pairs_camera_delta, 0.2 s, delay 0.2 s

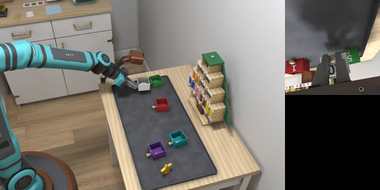R -41 -48 1516, 70 44 56, -17 -66 73, 12. Camera 1050, -1 -73 -68

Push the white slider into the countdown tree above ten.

position x=+60 y=+10 z=-104 rotation rx=+0.1 ry=-1.7 rz=-1.9 grip=-5
